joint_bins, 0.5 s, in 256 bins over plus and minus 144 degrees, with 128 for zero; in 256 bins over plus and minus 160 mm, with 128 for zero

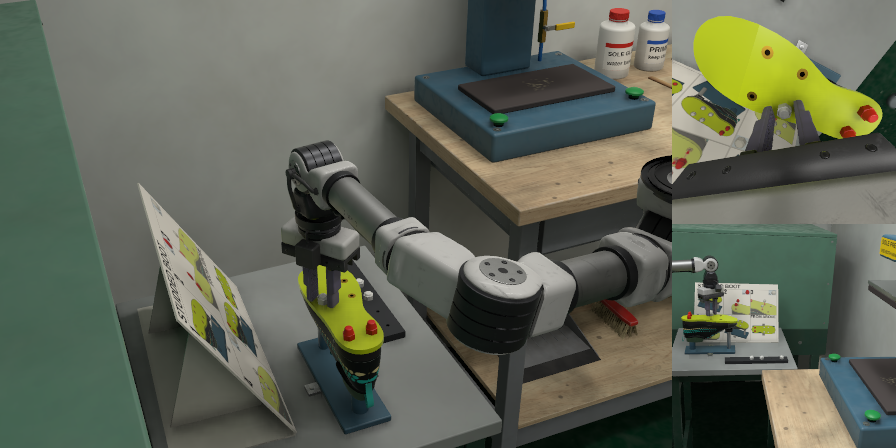R joints -72 100 85 102 80 93 60, 711 176 961, 1 0 -100, -100 0 -1, 26. Torso joints 614. Base. Camera 125 1052 1717, 46 -72 -51, -85 -52 -3

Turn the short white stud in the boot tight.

128 131 130 128 126 126 72 61 127 128 128 128
